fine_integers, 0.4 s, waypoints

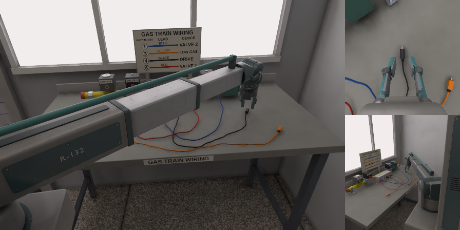R 601 -806 56, 36 -25 -90, -57 -82 0, 32. Base. Camera -258 -321 558, 85 -13 -51, -17 -99 -3
60051,-80632,5600,27988,-8825,6506,3194,0,0,0

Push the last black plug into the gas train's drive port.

61166,-81406,4270,27967,-8860,6529,3194,5,-5,5
